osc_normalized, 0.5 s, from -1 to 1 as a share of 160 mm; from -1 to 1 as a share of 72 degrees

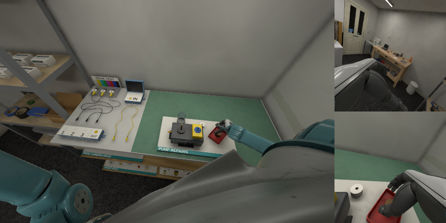R 318 -512 885, 34 16 -93, 43 -90 0, 52, tips 15 13 124, 21 80 126, 4 81 125. L 409 409 1357, 79 38 -48, 43 -90 0, 96, tips 15 12 123, 21 -106 124, 4 -106 125. Base. Head -26 51. Camera 87 -33 1572, 57 -28 -78, -44 -90 0

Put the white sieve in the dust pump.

[0.208, 0.088, 0.016, 0.015, -0.006, 0.278, -0.10, 0.000, 0.000, 0.000, 0.000, 0.000, 0.000, 0.000, 0.000, 0.000, 0.000, 0.000, 0.000, 0.000, 0.000, 0.000, -1.00, 0.000, 0.000, 0.000, 0.000, 0.000, 0.000, 0.000, 0.000, 0.000, 0.000, 0.000, 0.000, 0.000, 0.000]
